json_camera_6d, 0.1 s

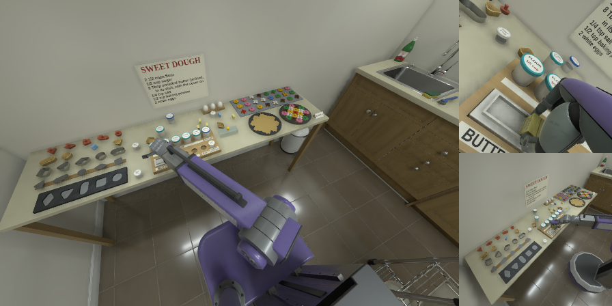R -380 15 927, 1 61 80, -40 -73 56, 11, tips 15 23 122, 15 65 123, 7 32 73, -8 29 66, -17 31 58. Base. Camera 811, 0 -60 -80
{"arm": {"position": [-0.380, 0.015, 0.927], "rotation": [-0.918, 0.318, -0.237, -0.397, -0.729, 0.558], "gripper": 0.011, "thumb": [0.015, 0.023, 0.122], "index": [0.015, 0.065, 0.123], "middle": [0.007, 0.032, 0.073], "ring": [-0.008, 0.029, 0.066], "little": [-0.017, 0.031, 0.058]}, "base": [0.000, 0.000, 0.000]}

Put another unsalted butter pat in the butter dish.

{"arm": {"position": [-0.380, 0.015, 0.926], "rotation": [-0.918, 0.318, -0.237, -0.396, -0.728, 0.559], "gripper": 0.000, "thumb": [0.015, 0.027, 0.121], "index": [0.016, 0.062, 0.122], "middle": [0.007, 0.032, 0.073], "ring": [-0.008, 0.029, 0.065], "little": [-0.017, 0.031, 0.059]}, "base": [0.000, 0.000, 0.000]}
